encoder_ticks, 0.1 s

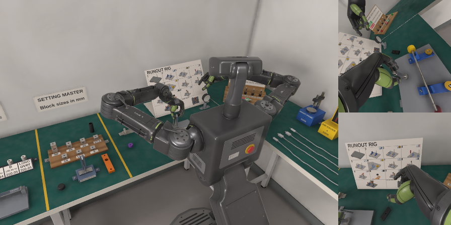R joints 103 75 -93 119 77 -48 81, 501 -229 202, 17 62 -76, 96 -27 0, 33, tips 15 14 124, 15 80 126, 6 43 74, -10 40 66, -21 39 59. L joints 105 34 -103 111 102 -44 -5, 408 0 109, 0 1 -100, -20 98 1, 22, tips 15 -28 124, 24 -65 125, 7 -65 125, -10 -39 64, -21 -39 59. Torso joints 376. Base. Camera -510 584 882, 71 -41 -57, -49 -87 2
3221,2900,987,3399,2923,1507,2965,33,15,14,124,15,80,126,6,43,74,-10,40,66,-21,39,59,3237,2434,872,3313,3210,1543,1990,22,15,-28,124,24,-65,125,7,-65,125,-10,-39,64,-21,-39,59,376,0,0,2048

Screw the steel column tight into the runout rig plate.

3222,2899,987,3399,2923,1506,2965,33,15,14,124,15,80,125,6,43,74,-10,40,66,-21,39,59,3294,2427,818,3382,3019,1566,2357,22,15,-28,124,25,-65,125,7,-65,125,-10,-40,65,-21,-39,59,375,0,0,2048
